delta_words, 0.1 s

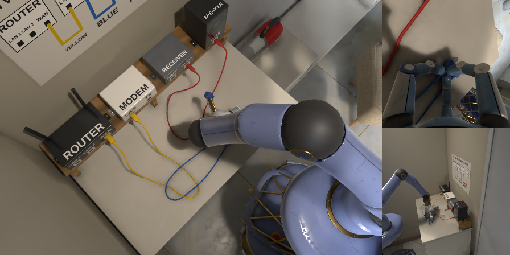R 117 984 316, 37 84 40, 92 -27 -29, 7, tips 0 -12 131, 8 5 130, -10 7 131. Camera 996, -1 96 28, 100 1 0

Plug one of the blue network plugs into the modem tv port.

R up 14 close 7t500503499i498499499m503497498
